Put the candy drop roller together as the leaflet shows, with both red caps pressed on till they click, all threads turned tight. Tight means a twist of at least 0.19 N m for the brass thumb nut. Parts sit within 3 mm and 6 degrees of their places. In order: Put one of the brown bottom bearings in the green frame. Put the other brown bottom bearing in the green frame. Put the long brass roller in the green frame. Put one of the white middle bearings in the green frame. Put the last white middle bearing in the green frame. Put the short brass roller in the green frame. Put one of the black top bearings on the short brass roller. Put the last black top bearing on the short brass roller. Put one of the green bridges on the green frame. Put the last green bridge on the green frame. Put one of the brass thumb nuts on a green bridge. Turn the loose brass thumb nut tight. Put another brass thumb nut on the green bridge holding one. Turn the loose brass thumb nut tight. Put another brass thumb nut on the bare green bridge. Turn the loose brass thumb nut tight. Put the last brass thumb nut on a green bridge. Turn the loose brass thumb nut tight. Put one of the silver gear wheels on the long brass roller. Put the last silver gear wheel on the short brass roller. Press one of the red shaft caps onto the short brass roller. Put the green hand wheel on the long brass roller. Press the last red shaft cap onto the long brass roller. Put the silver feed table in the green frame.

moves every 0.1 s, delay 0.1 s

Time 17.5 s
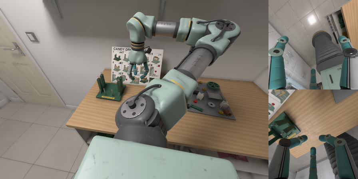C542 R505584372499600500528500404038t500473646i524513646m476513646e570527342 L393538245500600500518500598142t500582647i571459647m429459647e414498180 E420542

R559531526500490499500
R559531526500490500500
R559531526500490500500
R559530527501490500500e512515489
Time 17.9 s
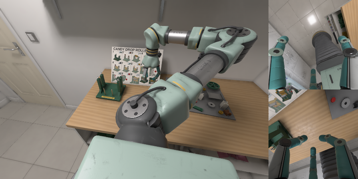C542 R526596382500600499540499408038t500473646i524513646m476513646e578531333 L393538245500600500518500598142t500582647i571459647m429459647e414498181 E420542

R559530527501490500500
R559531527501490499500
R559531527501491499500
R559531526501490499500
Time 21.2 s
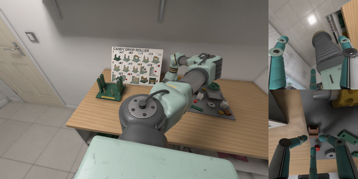C542 R564637403495599487564493424038t500473646i524513646m476513646e574555344 L393538245500600500518500598142t500582647i571459647m429459647e414498180 E420542

hold
Rt500504500i497499500m503499500
Rm503498500
Rt500504500i497498500
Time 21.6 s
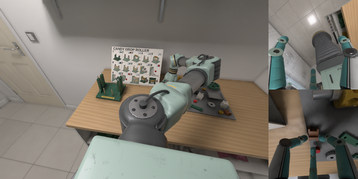C542 R564638403495599487564493424036t500475646i523513646m477513646e573556344 L393537245500600500518500598142t500582647i571459647m429459647e414497180 E420542

Rt500504500i497498500m503498500
Rt500504500i497498500m503498500
Ri497498500m503498500
Rt500501500i499499500m501500500
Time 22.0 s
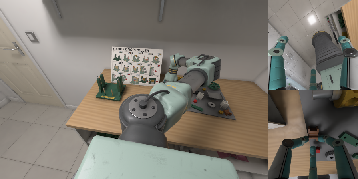C542 R564638403495599487564493424028t500479647i520512646m481511646e573556344 L393537245500600500518500598142t500582647i571459647m429459647e414497180 E420542

Rt500503498i496497498m503498498
hold
Rt500505499i495496498m503498499
Rt500504499
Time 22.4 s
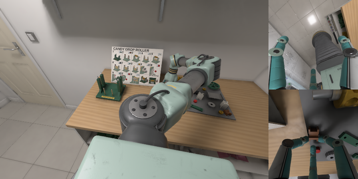C542 R565638403495599487564493424025t500479646i519512646m484509645e573556344 L393537245500600500518500598142t500582647i571459647m429459647e414497180 E420542

hold
hold
R500494499
R500490499
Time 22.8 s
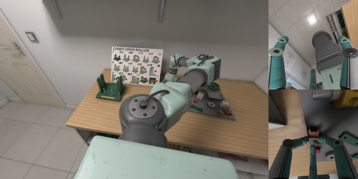C542 R564638403495599487564493424024t500480646i519512646m485508645e573556344 L393537245500600500518500598142t500582647i571459647m429459647e414497180 E420542

R500483499
R501478498
R501469498
R501463498
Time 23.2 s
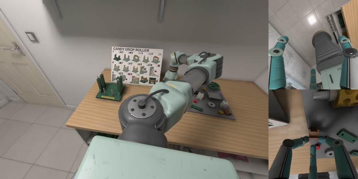C542 R564633403495599487564493424024t500480646i519512646m485508645e573553344 L393537245500600500518500598142t500582647i571459647m429459647e414497180 E420542

R501462499
R500466499
R500478499
R500488499i497494498
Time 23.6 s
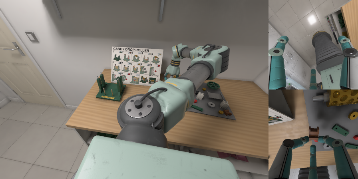C542 R564622403495599487565493424024t500480646i519512646m485508645e574546343 L393537245500600500518500598142t500582647i571459647m429459647e414497180 E420542

hold
R501498499
hold
hold
B503500501
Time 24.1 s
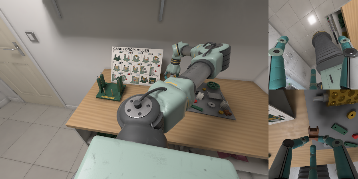C542 R564621403495599487564493424024t500479646i519511646m485508645e574544343 L393537245500600500518500598142t500582647i571459647m429459647e414497180 E420542

B510500501
B522500500
B534501500
B545501500
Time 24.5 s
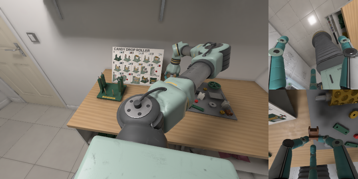C542 R563621403495599487565494424024t500479646i519511646m485508645e569544343 L392537245500600500517500598142t500582647i571459647m429459647e409498181 E420542

B553501500
B558501500
B561502500
B561502500
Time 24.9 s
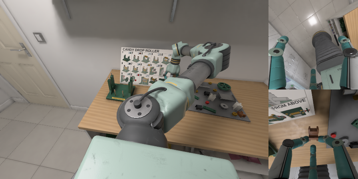C542 R564620403495599487565493424024t500479646i519511646m485508645e574544343 L393538245500600500517500598142t500582647i571459647m429459647e414498180 E420542

B558501500
B552501500
B545501500
B535501500
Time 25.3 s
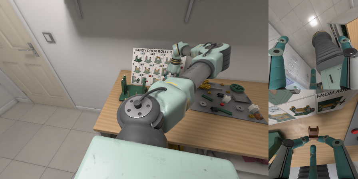C542 R565620403496599487564493424024t500479646i519511646m485508645e575544343 L393538245501600500518500598142t500582647i571459647m429459647e415497180 E420542

B523500500
B511500500
hold
R503499498500500501500
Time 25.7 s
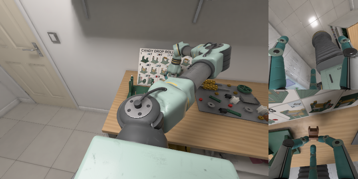C542 R566620403496599487564493424024t500479646i519511646m485508645e576544342 L394538245501600500517500598142t500582647i571459647m429459647e416497180 E420542

hold
R498498499
hold
hold
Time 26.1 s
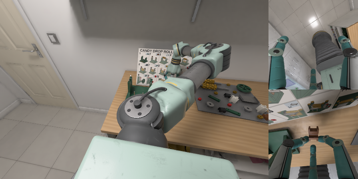C542 R564621403495599487564493424024t500479646i519511646m485508645e573544343 L393537245500600500518500598142t500582647i571459647m429459647e413497180 E420542

hold
hold
hold
hold
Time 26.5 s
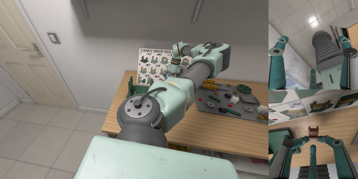C542 R565620403495599487565493424024t500479646i519511646m485508645e574544342 L393538245501600500518500598142t500582647i571459647m429459647e414497180 E420542

hold
hold
R500487499
R501474499
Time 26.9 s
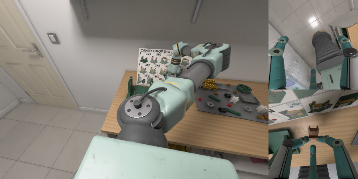C542 R564621403495599487564493424024t500479646i519511646m485508645e574544343 L393537245500600500518500598142t500582647i571459647m429459647e414497180 E420542

R501456498
R498444498
R486440497
R472443495501498500500e492466497
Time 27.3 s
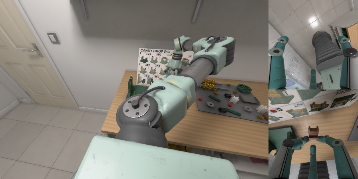C542 R564610403495599487565493424024t500479646i519511646m485508645e573536341 L393537245500600500518500598142t500582647i571459647m429459647e414497180 E420542

R454457493501497500500e492475499
R442471492501496500500e492484502
R436483491501496500500e490491507
R433489491501496500500e488495511
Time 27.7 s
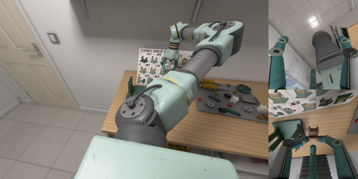C542 R552595402496599488566494426024t500479646i519511646m485508645e571527340 L393537245500600500518500598142t500582647i571459647m429459647e414497181 E420542

R432491491501495500500e485497515
R432491491501495500500e482498518
R432491490501495500500e479499521
R432491490501496500500e476501523
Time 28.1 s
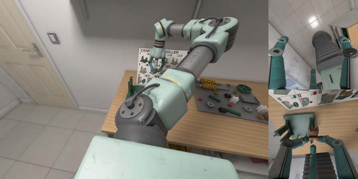C542 R531592399497599489570494429024t500479646i519511646m485508645e567525344 L393537245500600500518500598142t500582647i571459647m429459647e414497180 E420542

R432491490501496500500
R432493491501496500500
R434500491501495500500
R440510491502496500500
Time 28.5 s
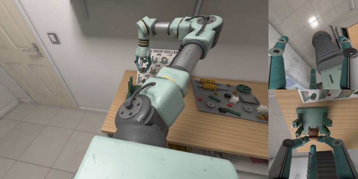C542 R509589396498600490573494432024t500479646i519511646m485508645e559525351 L393538245500600500518500598142t500582647i571459647m429459647e414497180 E420542

R456520493501497500500
R474525495e485519516
R489519497
R498510498
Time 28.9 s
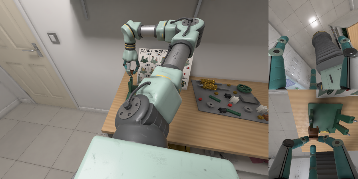C542 R492594394500600491576495435024t500479646i519511646m485508645e551528359 L393538245500600500518500598142t500582647i571459647m429459647e415497180 E420542

hold
hold
hold
hold
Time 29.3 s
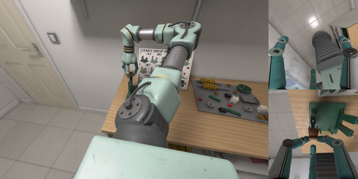C542 R491597394499600491576495435024t500479646i519511646m485508645e550530359 L393537245500600500518500598142t500582647i571459647m429459647e414497180 E420542

hold
hold
hold
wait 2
R502498498
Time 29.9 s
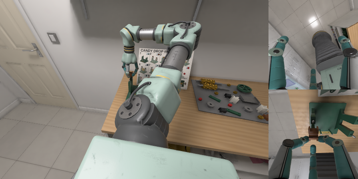C542 R491597394499600491576495435024t500479646i519511646m485508645e550530359 L393537245500600500518500598142t500582647i571459647m429459647e414497180 E420542

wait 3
R501499499
hold
hold
R500503500497501502500
R499509500494502503500
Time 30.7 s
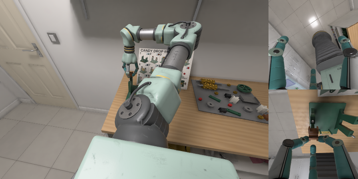C542 R492597394499600491576495435024t500479646i519511646m485508645e550530359 L393537245500600500518500598142t500582647i571459647m429459647e414497180 E420542

R499516500
R500520500
R501515499
hold
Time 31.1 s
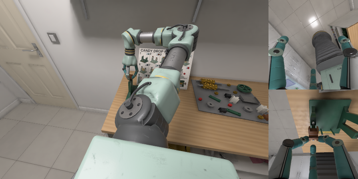C542 R491603394496599486575493434024t500479646i519511646m485508645e549533360 L393537245500600500518500598142t500582647i571459647m429459647e414497180 E420542

R501501498
hold
hold
hold
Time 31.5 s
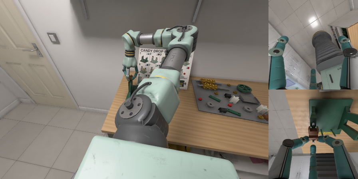C542 R491604394496599486575493434024t500479646i519511646m485508645e549534361 L393537245500600500518500598142t500582647i571459647m429459647e414497180 E420542

hold
R500502499
R500504499500501500500
R500507498
R501507498
R501505498
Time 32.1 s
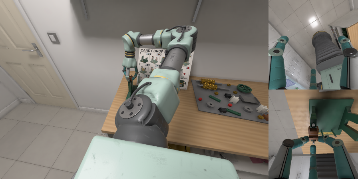C542 R491606394496599486575493434024t500479646i519511646m485508645e549534361 L393537245500600500518500598142t500582647i571459647m429459647e414497180 E420542

R501502499
R501500499500500500500
hold
hold
hold
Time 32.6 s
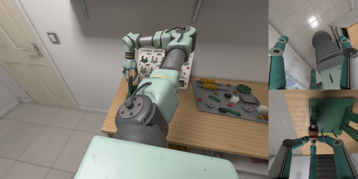C542 R491607394496599485574493434024t500479646i519511646m485508645e549535361 L393537245500600500518500598142t500582647i571459647m429459647e414497180 E420542

hold
Rt500503499
Ri497496498m499501500
R501499499
R501500499i498496499
R501503499m499501501
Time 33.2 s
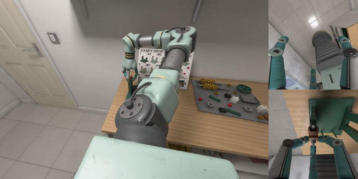C542 R491607394496599485574493434025t500479647i519511646m484509645e549535361 L393537245500600500518500598142t500582647i571459647m429459647e414497180 E420542

R500506499t500502499
R500512499i497497499
R500517499502500500500
R500522498504500499500i498497499
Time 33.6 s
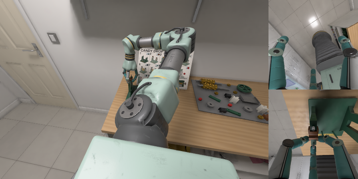C542 R491611394496599486574493433027t500479647i519512647m483510646e549536362 L393537245500600500518500598142t500582647i571459647m429459647e414497180 E420542

R500525498507500499500e501511502
R500527498509500498500
R500527498510500498500
R500525498509500498500
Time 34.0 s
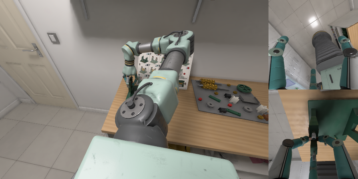C542 R491619394498600492574496433027t500479646i519512647m483510646e549538362 L393537245500600500518500598142t500582647i571459647m429459647e414497180 E420542

R500521498507500499500
R500517498
R501513499
hold
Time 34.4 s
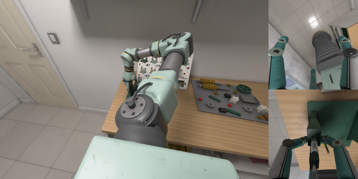C542 R491626394499600500574500433027t500479646i519512647m483510646e549540363 L393538245500600500518500598142t500582647i571459647m429459647e414497180 E420542

R501503499
hold
hold
Ri498497499
Rt500501500i499499500
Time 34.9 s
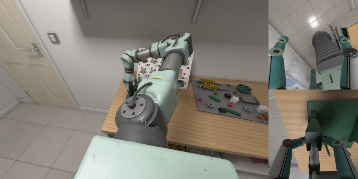C542 R491628394499600500574500433027t500479646i519512647m483510646e548541363 L393538245500600500518500598142t500582647i571459647m429459647e414497180 E420542

Rt500499500i501500500m499500500
Rt500498500i502501500m498501500
Rt500496500i503502500m497502500
Ri503502500m497502500
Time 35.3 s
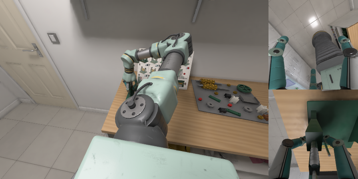C542 R491628394499600500574500433030t500478647i521513647m481511646e548541363 L393538245500600500518500598142t500582647i571459647m429459647e414497180 E420542

Rt500497500i502501500m497502500
Ri501500500
R501497498i500499500
R501487498t500499500m499501501
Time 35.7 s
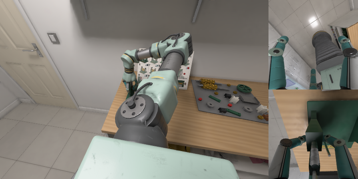C542 R491628394499600500574500433036t500474647i523514647m478513646e548541363 L393538245500600500518500598142t500582647i571459647m429459647e414497180 E420542

R501475499
R500460499
R501451499e505486494
R500446498e504485494
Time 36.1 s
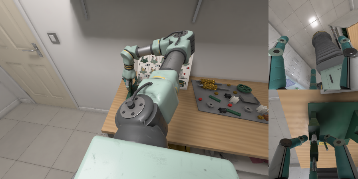C542 R491620394499600500574501433037t500473647i523513647m477514647e549538362 L393538245500600500518500598142t500582647i571459647m429459647e414497180 E420542

R501446498t500499500i501500500m499500500e504486494
R501451499
R501459499
R501472499
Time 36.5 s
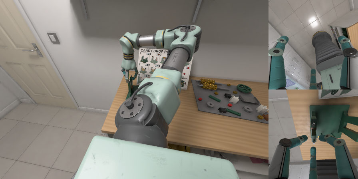C542 R491604394499600500574501433038t500473647i524513647m477514647e552533360 L393537245500600500518500598142t500582647i571459647m429459647e414497180 E420542

hold
hold
hold
hold
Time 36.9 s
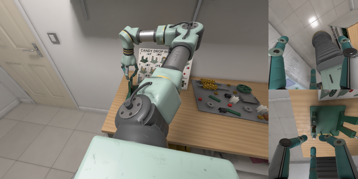C542 R491599394499600500574500433039t500473647i524513647m477514647e552530359 L393537245500600500518500598142t500582647i571459647m429459647e414497180 E420542

R509497494500496500500
R518494488500492500500
R530491481501486500500
R538488476501483500500
R538488476501483499500
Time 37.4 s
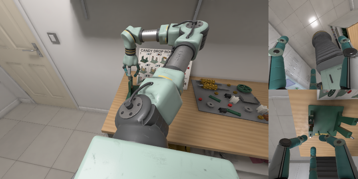C542 R495598392499600500579500438039t500473647i524513647m477514647e556529355 L393538245501600500518500598142t500582647i571459647m429459647e415497180 E420542

R532490480500485499500e523492477
R520494487e513497487
hold
hold
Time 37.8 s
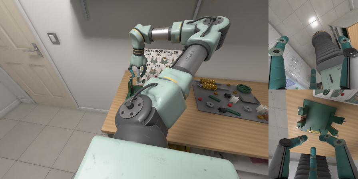C542 R505595386500600501588500453039t500473647i524513647m477514647e564525347 L393537245500600500518500598142t500582647i571459647m429459647e414497181 E420542

hold
R501498499
hold
B499500500
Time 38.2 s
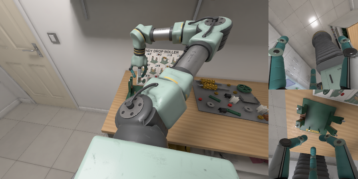C542 R506595385500600500589500454039t500473647i524513647m477514647e565525346 L393538245500600500518500598142t500582647i571459647m429459647e414497180 E420542

B495500500
B489501500
B482501500
B476502500
